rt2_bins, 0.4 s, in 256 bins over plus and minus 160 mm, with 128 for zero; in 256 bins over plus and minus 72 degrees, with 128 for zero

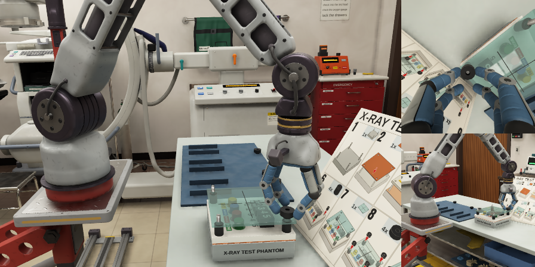R 743 -213 101, 1 0 -100, -78 63 -1, 23, tips 18 -19 147, 18 20 147, -18 17 147, -18 -17 146. Base. Camera 540 -774 405, 5 96 -26, 100 -6 -3

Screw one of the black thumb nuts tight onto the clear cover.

0 129 128 128 128 128 123 242 128 135 124 128 118 123 128 118 124 128 137 124 128 128 128
